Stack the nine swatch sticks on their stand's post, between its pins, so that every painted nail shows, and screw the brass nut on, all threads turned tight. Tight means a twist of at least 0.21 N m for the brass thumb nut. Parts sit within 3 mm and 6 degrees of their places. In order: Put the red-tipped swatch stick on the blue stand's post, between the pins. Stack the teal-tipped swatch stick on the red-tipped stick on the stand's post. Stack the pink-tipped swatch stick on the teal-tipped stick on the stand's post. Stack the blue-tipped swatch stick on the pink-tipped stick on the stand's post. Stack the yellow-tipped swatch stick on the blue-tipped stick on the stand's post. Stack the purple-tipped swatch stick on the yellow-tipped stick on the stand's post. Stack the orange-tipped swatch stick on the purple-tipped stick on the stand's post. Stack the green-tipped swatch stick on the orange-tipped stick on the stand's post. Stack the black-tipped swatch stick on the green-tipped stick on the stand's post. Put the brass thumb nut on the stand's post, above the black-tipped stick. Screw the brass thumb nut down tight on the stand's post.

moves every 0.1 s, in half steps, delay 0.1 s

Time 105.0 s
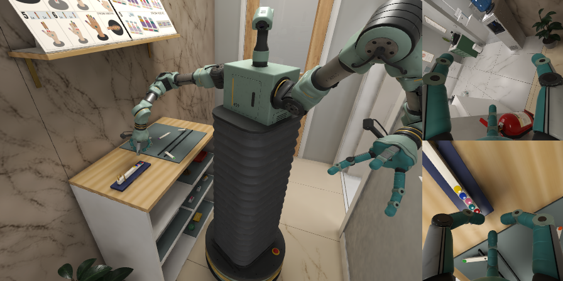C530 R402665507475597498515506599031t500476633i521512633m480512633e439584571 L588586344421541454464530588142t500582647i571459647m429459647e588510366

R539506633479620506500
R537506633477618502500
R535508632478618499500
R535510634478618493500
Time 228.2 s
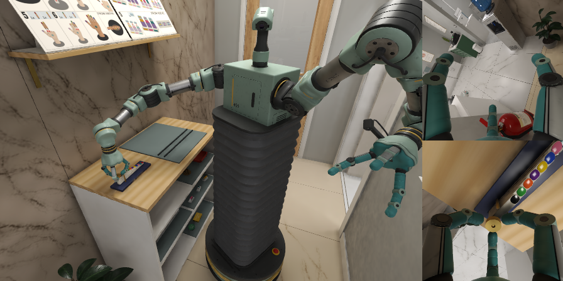C530 R387669450500600500600500498034t500475632i522513632m479512633e426587505 L588587344421541454464530588142t500582647i571459647m429459647e588510366

R503498503500364500500
R501496502500364500500
R501496502500364500500
R501496504500364500500
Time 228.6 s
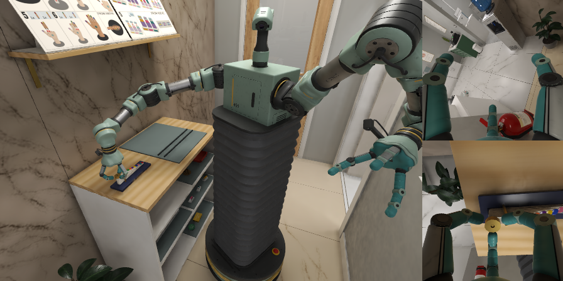C530 R387669450500600501563499578034t500475632i522513632m479512633e426585504 L588587343421541454464530588142t500582647i571459647m429459647e588510366

R501498504500364500500
R501498504500364500500
R501498504500364500500
R501496504500364500500
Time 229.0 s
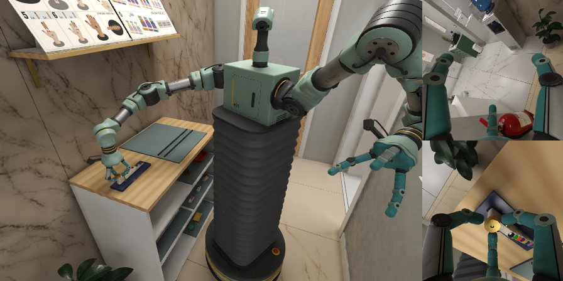C530 R387669450500600501497499600034t500475632i522513632m479512633e425584504 L588587343421541454464530588142t500582647i571459647m429459647e588510366

R501496504500364500500
R501498502500364500500
R501498504500364500500
R503498503500364500500
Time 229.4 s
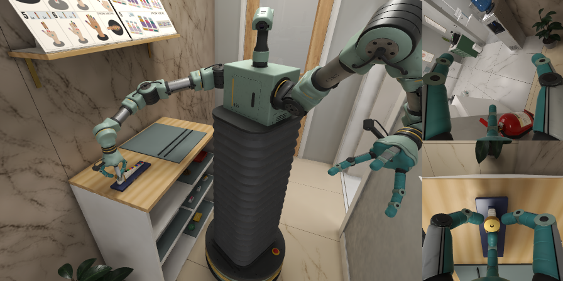C530 R387669450499600501419499559034t500475632i522513632m479512633e425583504 L588587343421541454464530588142t500582647i571459647m429459647e588510366

R503496503500364500500
R501496504500364500500
R501496502500370500500
R501498502500408500500
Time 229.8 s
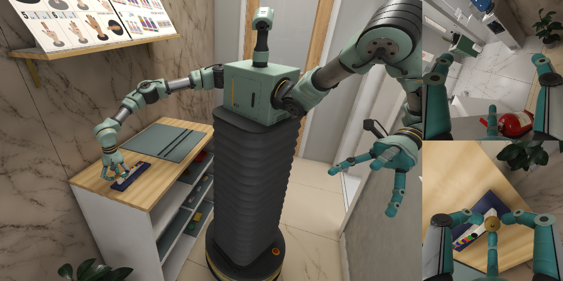C530 R387669450499600500400499493034t500475632i522513632m479512633e425582504 L588587343421541454464530588142t500582647i571459647m429459647e588510366

hold
R501498504
hold
hold
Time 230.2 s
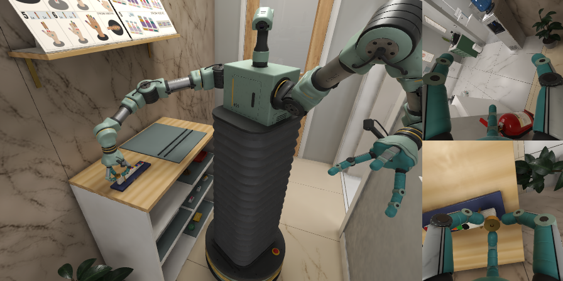C530 R387669450499600500407499463034t500475632i522513632m479512633e425581504 L588587343421541454464530588142t500582647i571459647m429459647e588510366

R501500502499502498500t500501500
R501504502499504498500t500503499i497498499m504498498
R503504501501506497500t500504500i498498500m503498500
R503502501499510498500t500505500i497498500m504498500
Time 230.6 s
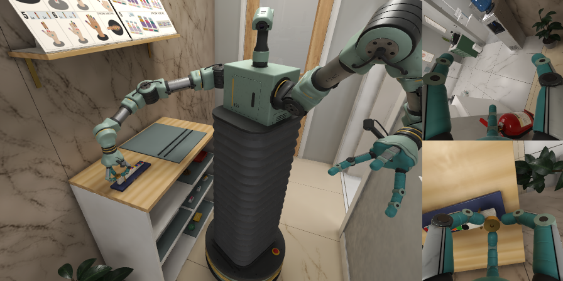C530 R387670450500600500406500465029t500477632i520512632m481511632e425582503 L588587343421541454464530588142t500582647i571459647m429459647e588510366

R501498502500522500500i497498501m503498501
R499498503500536500500t500498500i496498500m504498500
R499498503500544500500i496498500m500499500
R501498502500548500500i496498500m499500500
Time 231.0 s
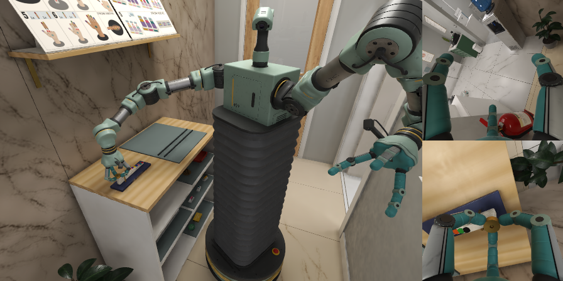C530 R387670450501600500401501485025t500477632i516509632m484510633e426583502 L588586344421541454464530588142t500582647i571459647m429459647e588510366

R501498502500548500500i496498500
R501498504500550500500t500504499i497498498m505497497
R502498506500550500500t500509496i492496494m512493493
R502496506498548501500
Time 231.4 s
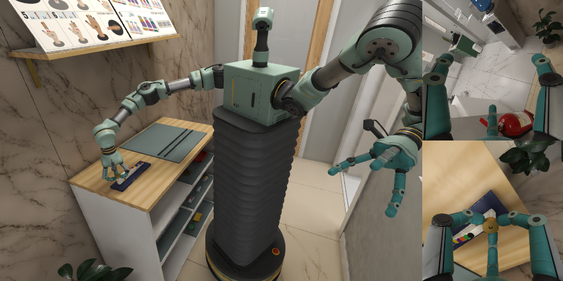C530 R387670450501600500401501511023t500478632i515508632m484510632e426583502 L588587343421541454464530588142t500582647i571459647m429459647e588510366

R501496504498548501500i491496494m510493493
R501496504500548500500m510492493
R501496504500548500500t500508496
R501496504500548500500i490496494
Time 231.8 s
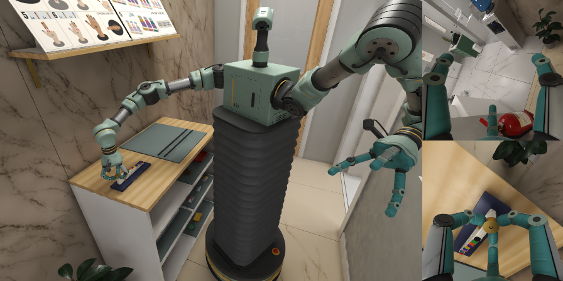C530 R387670450501600500409501542022t500478632i515508632m485510632e425583503 L588586344421541454464530588142t500582647i571459647m429459647e588510366

R501496504500548500500
R501496504500548500500i490496493m511492492
R501496504500548500500t500509495i489496493m511491492
R503496503501548502500
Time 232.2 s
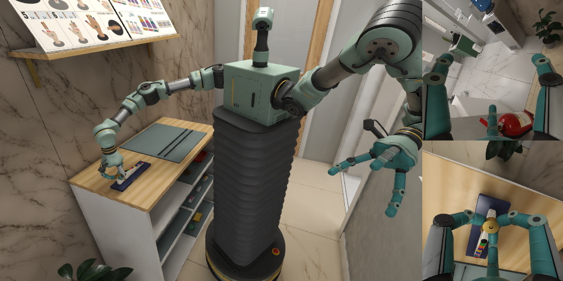C530 R387670451501600500425501566022t500478632i515508632m485510632e425584503 L588587343421541454464530588142t500582647i571459647m429459647e588510366

R503496503501550502500
R503496503498550501500
R503496503498548501500i488496492m512491491
R503496503498548501500t500509495
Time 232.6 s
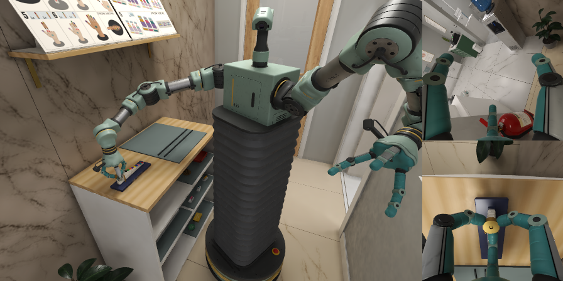C530 R387670451500600499444501583022t500479632i515508632m485510632e425584504 L588587343421541454464530588142t500582647i571459647m429459647e588510366

R503496503500548500500
R503496503500548500500t500510495i488495492m513490491
R503496503500548500500m513490490
R503496503500548500500t500510494i487495491
